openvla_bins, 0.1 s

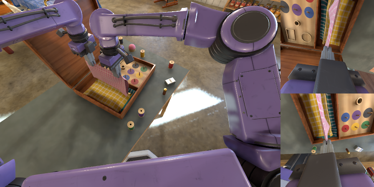R -104 -88 518, 0 54 84, 49 -74 47, 2. L -234 -149 558, 0 54 84, -48 74 -47, 2. Base. Camera 584, 0 -54 -84

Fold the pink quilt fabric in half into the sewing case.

129 128 135 128 128 128 8 131 128 135 128 128 128 9 128 128 128
